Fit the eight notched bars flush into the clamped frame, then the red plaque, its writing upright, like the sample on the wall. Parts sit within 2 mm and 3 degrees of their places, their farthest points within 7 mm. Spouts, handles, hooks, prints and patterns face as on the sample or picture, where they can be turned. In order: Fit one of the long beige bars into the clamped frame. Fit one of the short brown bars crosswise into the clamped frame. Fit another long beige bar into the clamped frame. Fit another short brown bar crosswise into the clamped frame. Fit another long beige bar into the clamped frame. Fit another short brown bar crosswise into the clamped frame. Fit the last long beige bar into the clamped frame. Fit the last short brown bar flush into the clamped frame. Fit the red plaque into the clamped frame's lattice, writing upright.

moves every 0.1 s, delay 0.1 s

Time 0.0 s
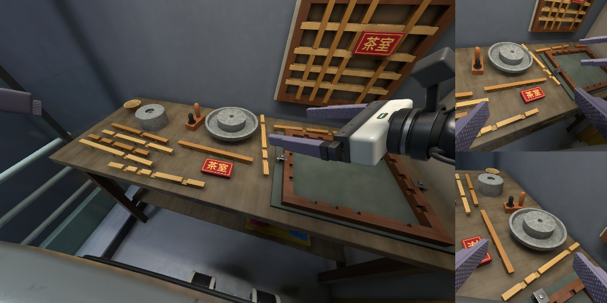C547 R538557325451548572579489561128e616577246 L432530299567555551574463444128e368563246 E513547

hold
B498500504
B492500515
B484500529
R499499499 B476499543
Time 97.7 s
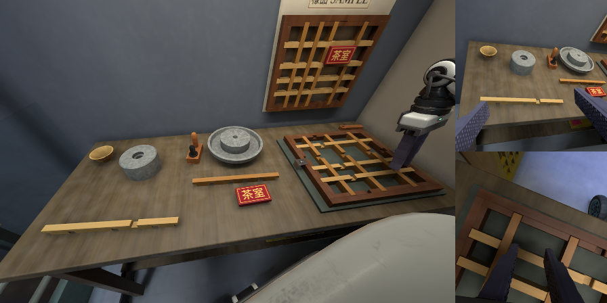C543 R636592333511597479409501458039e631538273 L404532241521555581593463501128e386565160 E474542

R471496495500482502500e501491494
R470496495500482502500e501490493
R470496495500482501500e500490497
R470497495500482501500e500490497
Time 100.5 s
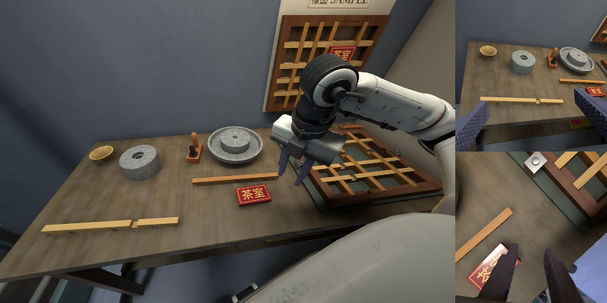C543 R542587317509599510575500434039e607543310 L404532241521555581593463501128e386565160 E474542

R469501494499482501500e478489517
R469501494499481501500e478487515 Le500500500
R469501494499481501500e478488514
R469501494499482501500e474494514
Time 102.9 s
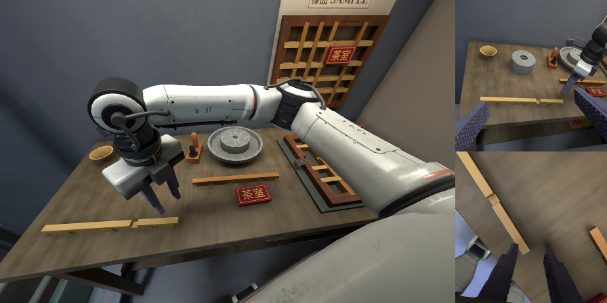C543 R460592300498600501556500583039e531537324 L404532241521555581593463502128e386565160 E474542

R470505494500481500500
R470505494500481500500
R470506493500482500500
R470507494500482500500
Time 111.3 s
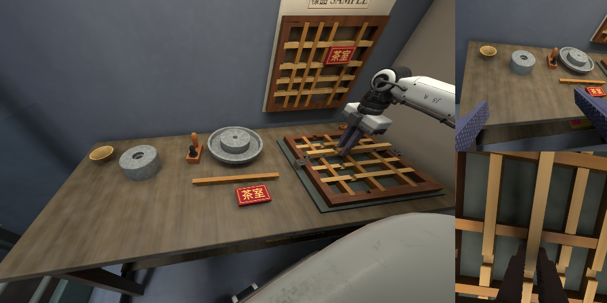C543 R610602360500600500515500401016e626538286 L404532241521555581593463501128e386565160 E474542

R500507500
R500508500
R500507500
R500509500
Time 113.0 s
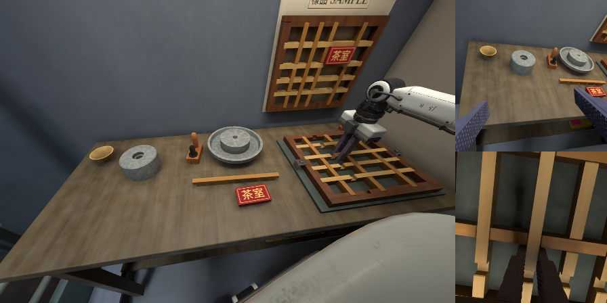C543 R610609360499600502515502401024e626538285 L404532241521555581593463501128e386565160 E474542

R500497499
R499487499499498499500
R496476499499496499500
R490475497500490499500
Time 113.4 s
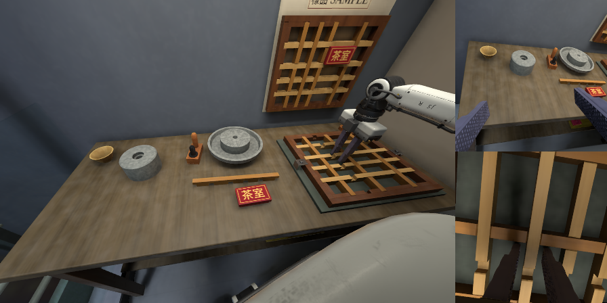C543 R609606360500600500516500401033e626538286 L404532241521555581593463501128e386565160 E474542

R485480496501485498506
R483485495501482498500
R482489495500481498500
R482492495500482498500
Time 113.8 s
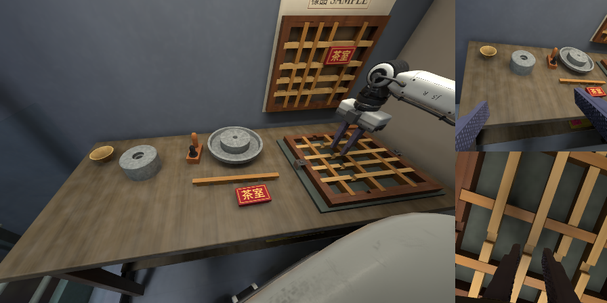C543 R605598358502600501532500405033e626538286 L404532241521555581593463501128e386565160 E474542

R482493495501482498500
R482494496501481498500
R482495496501481498500
R481496496501482499500
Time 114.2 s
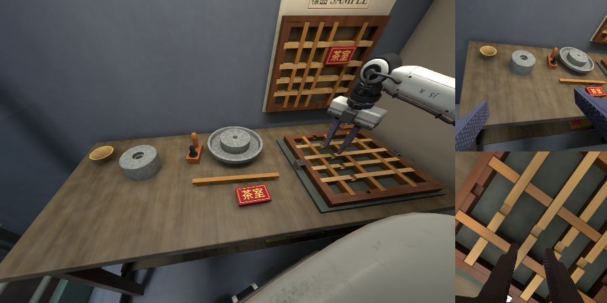C543 R596594356505600504561500421039e625538287 L404532241521555581593463501128e386565160 E474542

R481496495501482499500
R481496495502482499500
R482497496502482499500
R482498496502481499500
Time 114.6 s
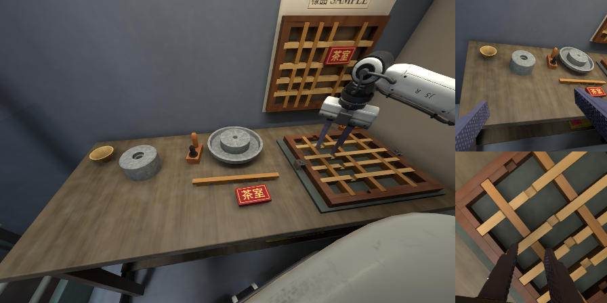C543 R587592354506600508580500441039e625538288 L404532241521555581593463501128e386565160 E474542

R481498496502481499500
R481498496502482499500
R480498496501482500500
R480498495501482500500
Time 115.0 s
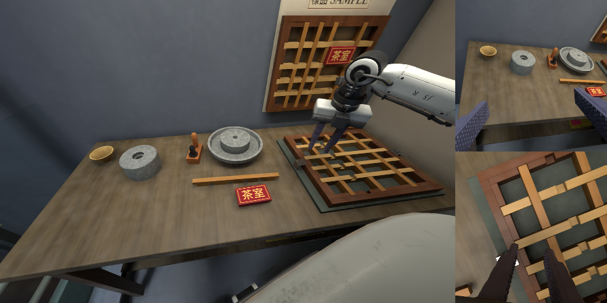C543 R579591352505599513594499466039e625538288 L404532241521555581593463501128e386565160 E474542

R481499495502482500500
R481499496503481500500
R480499496502481500500
R479500496502482500500
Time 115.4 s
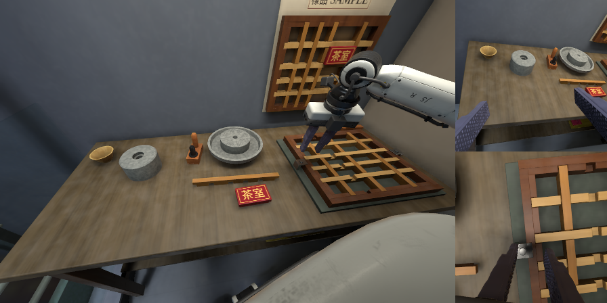C543 R571590350502599517600499494039e624538289 L404532241521555581593463501128e386565160 E474542

R480500495502482501500
R480500495502482501500
R480500495502482501500
R480500495502481501500
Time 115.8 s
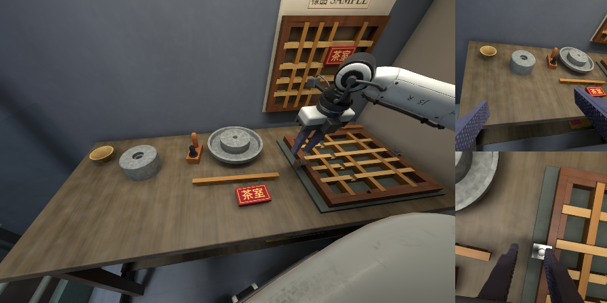C543 R561590348496598520598500522039e623538291 L404532241521555581593463501128e386565160 E474542

R480500495502481501500
R479501495502482501500
R479501495502482502500
R479501495502481502500
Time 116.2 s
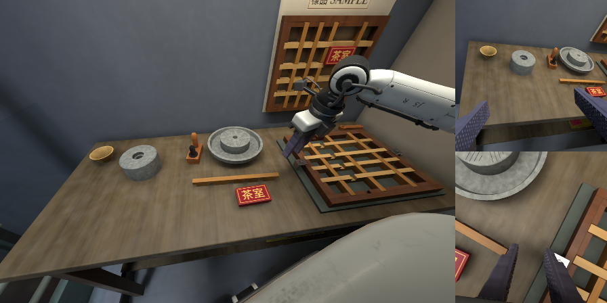C543 R552590346489597521587499549039e622539293 L404532241521555581593463501128e386565160 E474542

R479501494502481502500
R479502494501482502500
R479502494501482502500
R479502494501482502500
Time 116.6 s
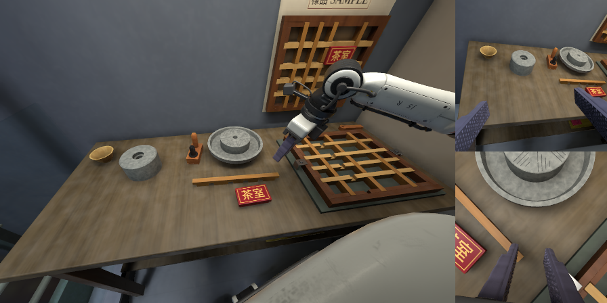C543 R543591343481596519570500572039e621539295 L404532241521555581593463501128e386565160 E474542

R479502494501482502500e495498507 Le500500500
R479503494501482502500
R479503494501481502500
R479505493501481503500
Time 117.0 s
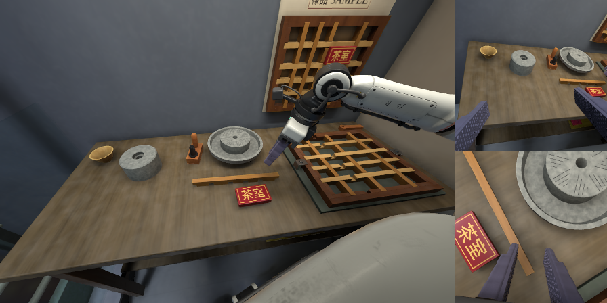C543 R535591341474596515550500586039e618539298 L404532241521555581593463501128e386565160 E474542

R479504493501482503500
R479505493501482502500
R478506493500482502500
R478508493500482503500
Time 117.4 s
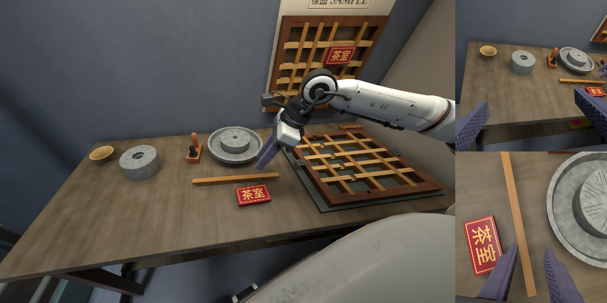C543 R524594337467594507520500598039e614541303 L404532241521555581593463501128e386565160 E474542

R478510493500483503500
R480512494500486502500
R484513496500490501500
R491509497500495501500
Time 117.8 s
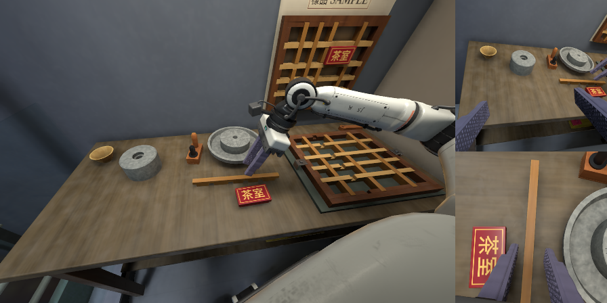C543 R515598334464593498495500600039e609543308 L404532241521555581593463501128e386565160 E474542

hold
hold
R500500501500500500500
R500500501
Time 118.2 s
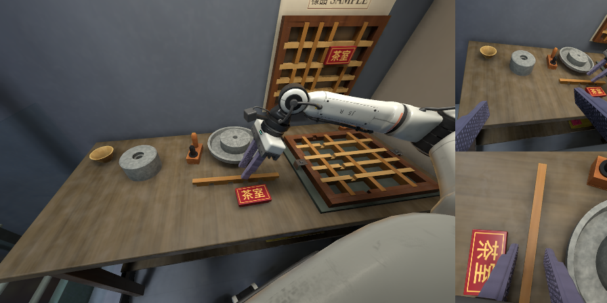C543 R513600333463593496490500600039e608544309 L404532241521555581593463501128e386565160 E474542

R499502500
R495511499
R491522499
R490524499
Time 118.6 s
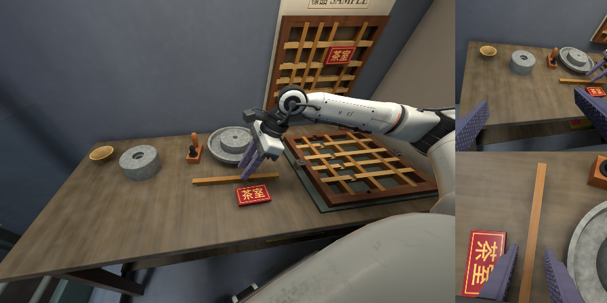C543 R512602334463593496490500599039e607545310 L404532241521555581593463501128e386565160 E474542

R492520499
R495512499
hold
hold
